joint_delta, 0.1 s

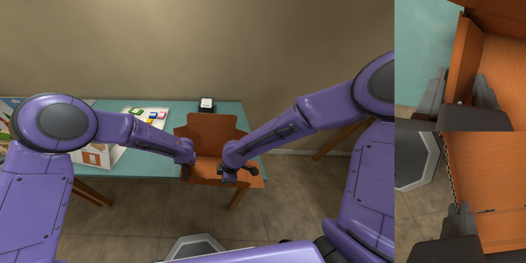R joints 145 14 21 132 -43 -34 -11, 358 -160 62, -2 1 -100, 98 -20 -2, 3. L joints 126 -5 37 103 -65 -40 89, 482 6 36, 29 -1 -96, -19 -98 -5, 38. Torso joints 682. Base. Camera 129 -8 639, 68 -8 -72, -12 -99 0

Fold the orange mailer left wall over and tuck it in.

R495502503494506490496497 L569387434568168589862497 T498 B500500500
